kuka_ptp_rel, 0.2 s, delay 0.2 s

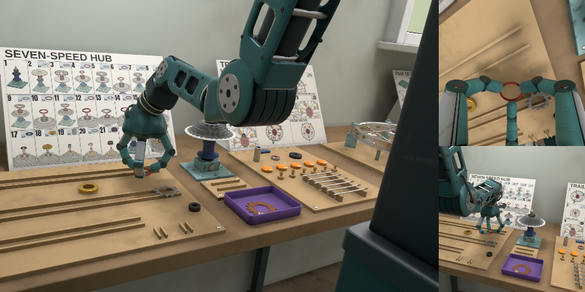R joints 1 15 78 22 -59 143, 525 27 28, 0 0 -100, -87 -50 0, 34, tips 0 -26 136, 20 12 137, -24 14 136. Torso joints 776. Base. Camera -198 317 367, 79 -53 -32, -52 -84 11

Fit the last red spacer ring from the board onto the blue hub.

PTP_REL {A1 1.45, A2 0.59, A3 7.42, A4 -0.76, A5 -7.64, A6 2.33}
GRIP(19.6)
